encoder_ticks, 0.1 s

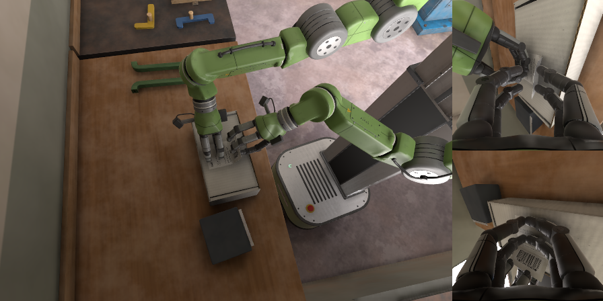R joints 3 13 60 18 68 -107 127, 612 -81 89, 6 56 -83, -9 -82 -56, 0, tips 18 -10 146, 18 3 145, -18 3 144, -18 -9 147. L joints -43 -12 37 85 -9 -79 61, 545 -77 117, 78 -9 -62, -61 7 -79, 22, tips 19 22 147, 18 -16 146, -18 -16 146, -18 21 147. Torso joints 772. Base. Camera 694 183 803, -16 -34 -93, -94 34 3
2077,2200,2726,2250,2824,828,3496,0,18,-10,146,18,3,145,-18,3,144,-18,-9,147,1555,1910,2467,3010,1950,1148,2740,22,19,22,147,18,-16,146,-18,-16,146,-18,21,147,772,0,0,2048

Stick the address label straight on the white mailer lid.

2076,2201,2721,2249,2822,831,3493,0,18,-6,145,18,1,145,-18,4,144,-18,-3,144,1557,1911,2468,3010,1953,1146,2736,50,18,37,146,18,-31,146,-18,-30,146,-18,38,146,772,0,0,2048
